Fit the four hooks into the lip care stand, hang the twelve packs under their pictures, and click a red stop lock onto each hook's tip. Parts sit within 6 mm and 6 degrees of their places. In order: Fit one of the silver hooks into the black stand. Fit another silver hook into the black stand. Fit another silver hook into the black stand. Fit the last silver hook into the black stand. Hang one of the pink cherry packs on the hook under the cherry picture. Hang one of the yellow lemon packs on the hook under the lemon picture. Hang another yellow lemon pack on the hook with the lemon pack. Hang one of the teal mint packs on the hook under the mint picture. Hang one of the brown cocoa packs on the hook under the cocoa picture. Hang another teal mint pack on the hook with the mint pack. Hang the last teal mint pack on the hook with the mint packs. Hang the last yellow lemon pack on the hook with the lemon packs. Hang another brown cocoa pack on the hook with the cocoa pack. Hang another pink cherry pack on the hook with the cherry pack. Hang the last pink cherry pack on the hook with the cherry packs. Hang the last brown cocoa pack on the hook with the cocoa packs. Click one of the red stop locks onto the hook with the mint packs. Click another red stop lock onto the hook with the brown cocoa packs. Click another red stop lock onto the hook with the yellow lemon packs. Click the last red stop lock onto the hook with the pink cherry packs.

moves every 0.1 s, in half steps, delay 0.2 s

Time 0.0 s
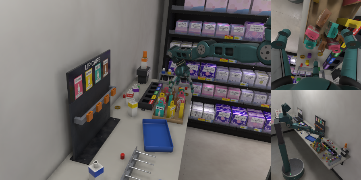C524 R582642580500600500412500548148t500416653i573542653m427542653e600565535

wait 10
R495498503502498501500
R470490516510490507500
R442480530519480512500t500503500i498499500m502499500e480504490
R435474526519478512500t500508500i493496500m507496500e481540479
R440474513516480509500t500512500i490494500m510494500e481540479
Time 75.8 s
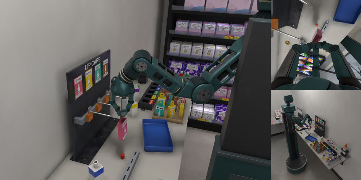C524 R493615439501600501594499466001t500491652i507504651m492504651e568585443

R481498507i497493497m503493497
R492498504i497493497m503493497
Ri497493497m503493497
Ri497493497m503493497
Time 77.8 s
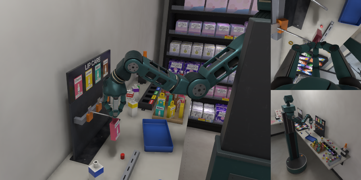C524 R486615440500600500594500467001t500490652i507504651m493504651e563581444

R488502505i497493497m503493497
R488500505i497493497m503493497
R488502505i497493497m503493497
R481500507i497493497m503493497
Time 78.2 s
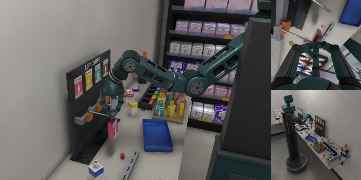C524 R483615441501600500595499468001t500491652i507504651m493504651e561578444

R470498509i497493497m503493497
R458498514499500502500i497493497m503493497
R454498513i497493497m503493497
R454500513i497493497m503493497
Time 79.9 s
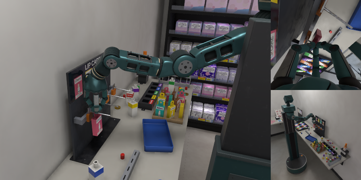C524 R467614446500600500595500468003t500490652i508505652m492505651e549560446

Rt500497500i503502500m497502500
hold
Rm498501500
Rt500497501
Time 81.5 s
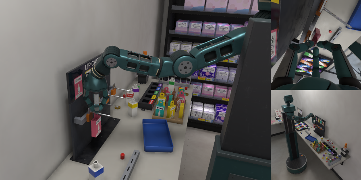C524 R467612446500600500595500467011t500484653i511507652m489506651e549561446

R572478483t500499500i503502501m496502501
R584484493501504498500t500495500i506503501m494504501
R584486514499510497500
R581490536499514497500
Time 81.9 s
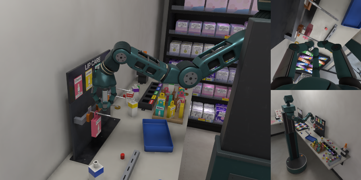C524 R480607444500600500594500467017t500483653i514508652m486508652e557574445

R578494553501518498500m498501500
R573496567501522498500
R572498577499524497500
R569500587499528497500
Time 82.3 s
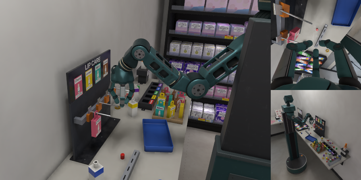C524 R495606451500600500590500457023t500480652i517510653m483510652e565583448

R566504592501530498500
R561506594501532496500
R556506597501532496500
R553506600501532498500
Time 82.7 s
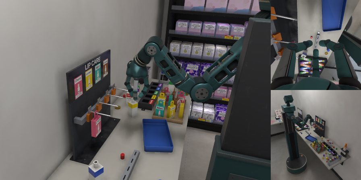C524 R511606472501600499578499437024t500480652i517510653m483510652e574591457

R550508601501534498500
R548510601501534498500
R548512603501534498500
R546512602503536499500
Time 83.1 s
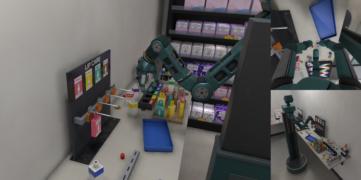C524 R522608493501600499560498420024t500480652i517510653m482510652e579594466

R541512603503536499500
R539516602503534499500
R539518602502534501500
R539520602502532501500
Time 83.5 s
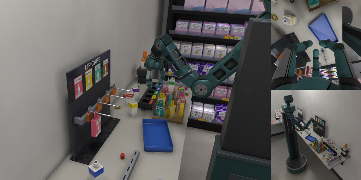C524 R531611515502600499537498407024t500480652i517510653m482510652e583594476

R539520602502532501500
R539524602503530499500
R538526600503530499500
R536530593502528501500
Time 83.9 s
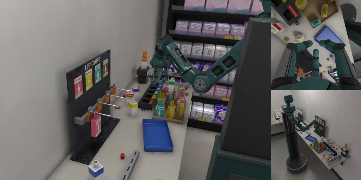C524 R540615537501600499514499401024t500480652i517510653m482510652e586591485

R533532588502524501500
R530536578502522501500
R527536569504520501500
R523540553504516501500
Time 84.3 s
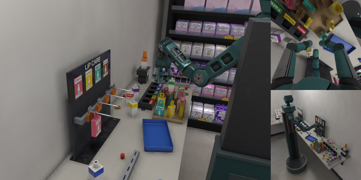C524 R546622554502600499497499400024t500480652i517510653m482510652e587589492

R517544541502510501500
R510550522
R502550507502502501500
R501540498
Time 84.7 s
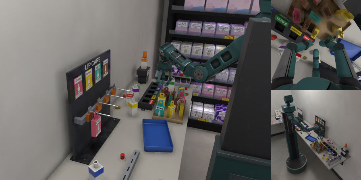C524 R551632565501600499487499401024t500480652i517510653m482510652e589586498

R499526497
hold
R500502500
hold
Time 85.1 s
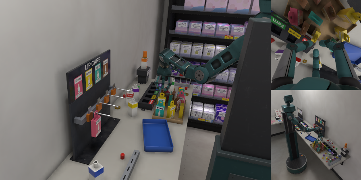C524 R551638565501600500486500401024t500480652i517510653m482510652e590587497

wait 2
R503516499499502502500
R503530497499506502500
R503534497
R500528500
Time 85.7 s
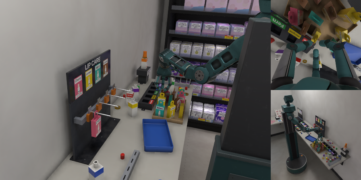C524 R551641565500600500485500401024t500480652i517510653m482510652e590588497

R500520500
R500510500
hold
hold
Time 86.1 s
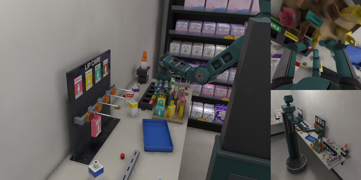C524 R551646565500600500484500401024t500480652i517510653m482510652e590588496

Rt500503500i497498500m502499500
Rt500505500i495497500m504498500
Rt500505500
Rt500505500i495497500m504498500
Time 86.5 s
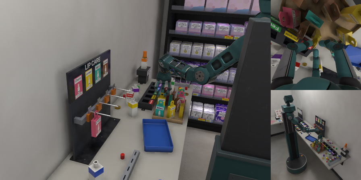C524 R551646565500600500484500401019t500483652i515509653m484509652e590588496

Rt500505500i495497500m504498500
Rt500505500i495497500m504498500
Rt500505500i495497500m504498500
Rt500500499i499499499m504498500
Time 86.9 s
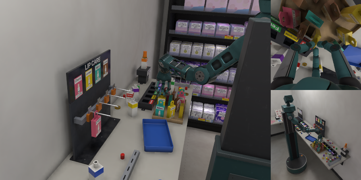C524 R551646565500600500484500401007t500489653i509505653m488507652e590588496

R500502500t500499499m505497500
Rt500505498i494497497m503498498
Rt500509497i490494495m506496495
Rt500511495i487493493m509495493
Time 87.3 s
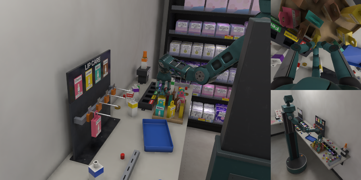C524 R551646565500600500484500401003t500489652i508504652m492505653e590588496

hold
Ri490494494
Rt500510495m508495495
hold
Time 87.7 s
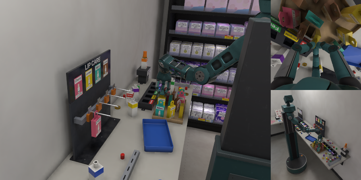C524 R551646565500600500484500401000t500490653i506503652m493504651e590588496

hold
R500492500
R500482500
R500468500
R500456500t500511495m507495496
R502440501
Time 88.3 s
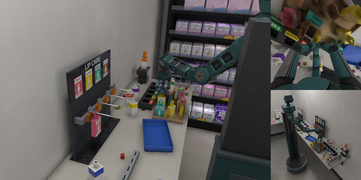C524 R551643565500600500484500401000t500490653i506503652m493504651e590588496

R502424501
R500414500
R499412496
R490420478498492499500
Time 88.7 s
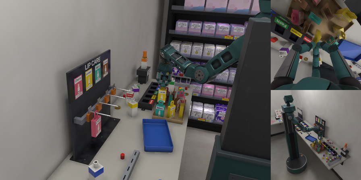C524 R551627565500600500484500401000t500490653i506503652m493504651e589586498

R478430456498482499500
R468444434498474499500
R465454418500470500500t500511494i489495494m506495496
R460464408500466500500
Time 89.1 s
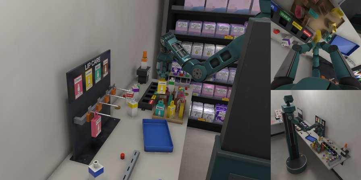C524 R547612557500600500495500400000t500490653i506503652m493504651e586586496

R458474401498462499500
R456482398498462499500
R456488398498462499500
R456494398500462500500i489495494m506496497
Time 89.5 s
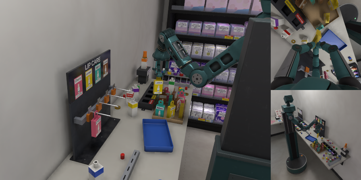C524 R538606536500600500522500402000t500490653i506503652m493504651e583589487

R457498396500460500500i489495494m506496497
R457500396498460499500t499512494i489495494m506495497
R454502398498462499500t499512494i489495493m506495496
R454506398497462501500t499512494i488495493m506495496
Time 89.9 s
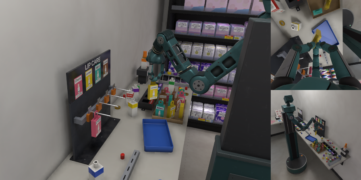C524 R530605517500600501546501411000t500490653i506503652m492504652e581592479

R454508398499462502500t499512494i488495493m506495496
R454510400500462500500i489495493m505495496
R452512399498462499500t499512493i489495493m505495496
R451514401498462499500t499512493i489495493m505495496
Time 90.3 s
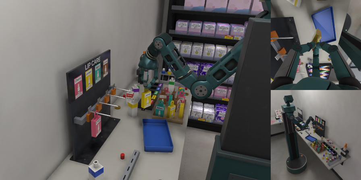C524 R519607492500600500572500430000t500490653i506503652m493504652e579593466

R449518402499462502500t499512494i489496494m505495497
R449520409499464502500t499512494i489496494m505495497
R448520417499466502500t499512494i489496494m506495497
R449520434499472502500t499512494i489496494m506495497
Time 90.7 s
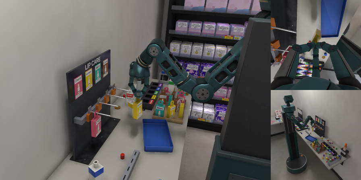C524 R509610474500600500587500450000t500490653i506503652m492504651e576593460

R453520450497480501500t499512494i489496494m506495497
R457514478497488501500t499512493i489496493m506495496
R462504501t499512494i488496494m506495496
R472500510t499512494i488496494m506495496
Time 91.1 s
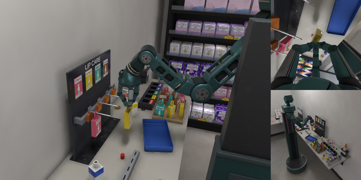C524 R498614460500600500594500467000t500490653i506503652m493504652e573590454

R483498507i488496493m506495496
R491498503t499512493i488496493m506495496
Rt499512493i488496493m506495496
Rt499512493i489496493m506495496
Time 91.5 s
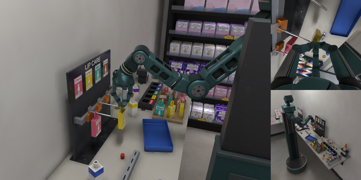C524 R493615462500600499595500468000t500490653i506503652m493504652e568587455

Rt499512494i489496494m506495496
Rt499512494i488496494m506495496
Rt499512494i488496494m506495496
Rt499512494i488496493m506495496
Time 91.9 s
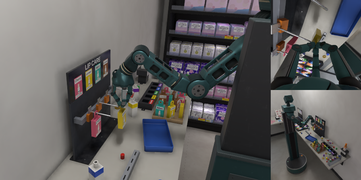C524 R493614462499600499595500468000t500490652i506503652m493504652e568587455

Rt499512494i488496493m506495496
R500500500t499512494i488496493m506495496
R493500502503504499500i488497493m506495496
R484500503503508499500t499512494i488497494m506495496
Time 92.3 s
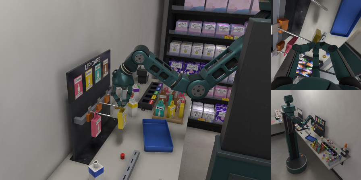C524 R493615462499600499595500468000t500490653i506503652m493504652e569587455

R484502503t499512494i488497494m506495496
R489502503500504500500t499512494i488497494m506495496
R491502503t499512494i488497493m506495496
R486500504t499512494i488497493m506495496
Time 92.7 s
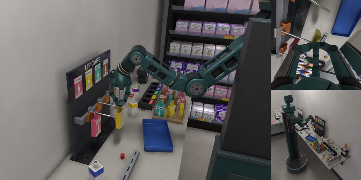C524 R490615463500600500593500464000t500490653i506503652m493504652e566585455

R474500509t499511494i488497493m506495496
R463498511t499511494i488497493m506495496
R456498514t499511494i488497493m506495496
R453498515t499511494i488497493m506495496
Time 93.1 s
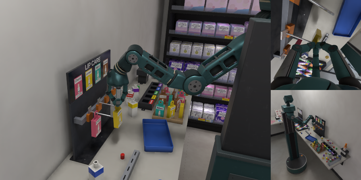C524 R486615464501600501593500463000t500490652i506503652m493504652e564582455

R454498513t499511494i488497493m506495496
R458498512t499511494i488497493m506495496
R470502509t499511494i488497494m506495496
R481504507t499511494i488497494m506495496
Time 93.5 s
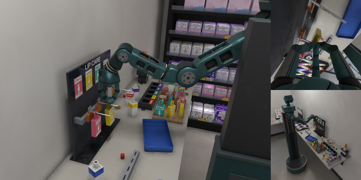C524 R476614467501600500593499463000t500490652i506503652m493504652e556572457

R491502501t499511494i488497493m505495496
Rt499511494i487497493m506495496
Rt499511494i487497493m506495496
Rt499511494i488497493m506495496
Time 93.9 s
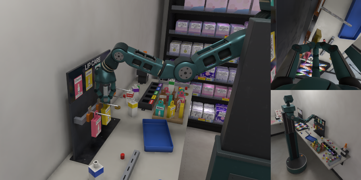C524 R473614468500600501593500463000t500490652i506503652m493504651e554570457

Rt499508496i491498495m504496497
Rt500503499i497499499m502499499
Rt500499500i501500500m499500500
Rt500499500m499501500
Rt500498500i501501500m498501500
Rt500498500i502501500m498501500
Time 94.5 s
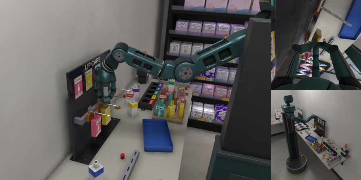C524 R473614468500600501593500463002t500489653i507504652m492505652e554570457

Rt500496500i503502500m497502500
R499502502t500496500i503502499m497502500
Rt500496500
Rt500496501i501500500m499500500
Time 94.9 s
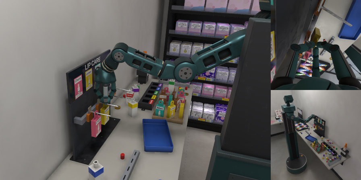C524 R473614468500600501593500463008t500487652i510505652m489506652e554570457

Rm501500500
hold
hold
hold
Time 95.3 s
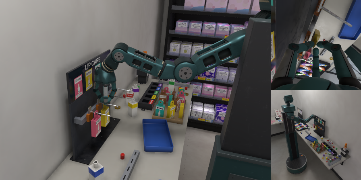C524 R473614468500600501593500463011t500485652i511506652m488507652e554570457

hold
R498494499
R500488500t500497502
R507478498t500499501
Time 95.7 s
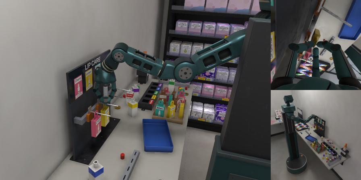C524 R473614468500600501593500463011t500485652i511506652m488507652e554570457

R519472493t500501500
R545474485t500502499i502501500m499500500
R570478482t500499500i504502501m497502501
R585484491500506500500t500496500i506504501m494503501
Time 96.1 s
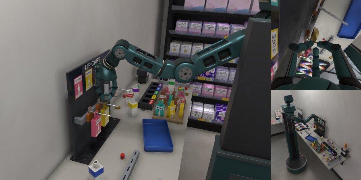C524 R476610467500600500593500463012t500484653i511506652m488507652e556573456

R585486503499516497500
R584492520499524497500
R582496532499530497500
R581500544501534498500
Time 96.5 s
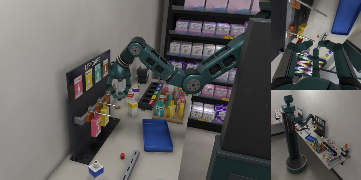C524 R493606466500600500590500457022t500480653i516509653m483510653e566585456

R580500554501536498500
R580502560499538497500
R579506569499540497500
R577510574501540498500
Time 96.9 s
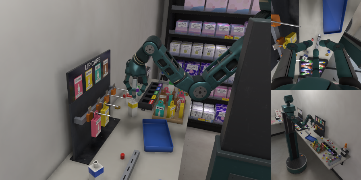C524 R510606475500600500577500436024t500480653i517510653m483510653e575592459

R574512578501540498500
R571512581501538498500
R571514583501538498500
R569518582501538498500
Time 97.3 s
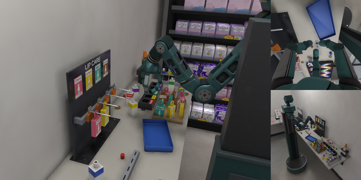C524 R527608491500600499555499416024t500480653i517510653m483510653e583596465

R567520582503538499500
R565522581503538499500
R559522579503538499500
R555526578501538498500
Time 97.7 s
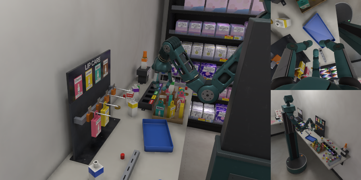C524 R540611506500600499533499406024t500480653i517510653m483510653e589599470

R555528574501538498500
R550530568503538499500
R545532564503538499500
R539536556502534501500
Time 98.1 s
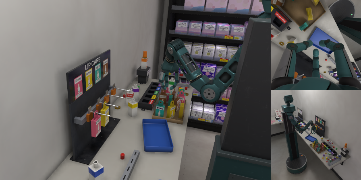C524 R554618524501600499501499400024t500480653i517510653m483510653e596600476

R535538549502532501500
R529542536502526501500
R521544527502520501500
R510548514
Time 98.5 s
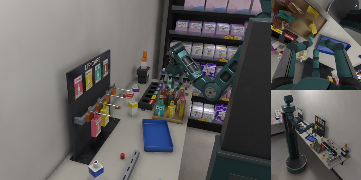C524 R562625536500600500476500403024t500480653i517510653m483510653e599600479

R503550505
R500540500
R501526498
R500512500
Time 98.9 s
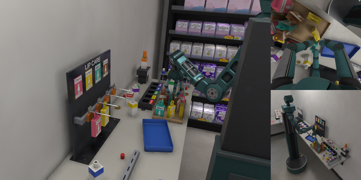C524 R564636539500600500470500405024t500480653i517510653m483510653e602601477

R500504500500502500500
hold
hold
hold
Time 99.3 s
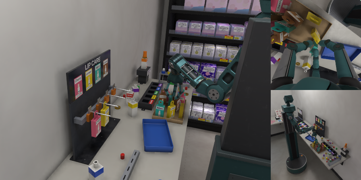C524 R564638539500600500469500405024t500480653i517510653m483510653e602602477

R497514503
R494530505500498500500
R495534503
R497528501
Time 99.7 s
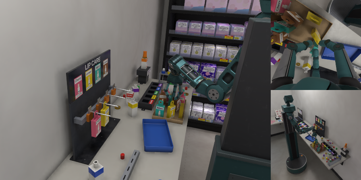C524 R563641539500600500470500405024t500480653i517510653m483510653e602602477

R500520500
R501512498
hold
hold
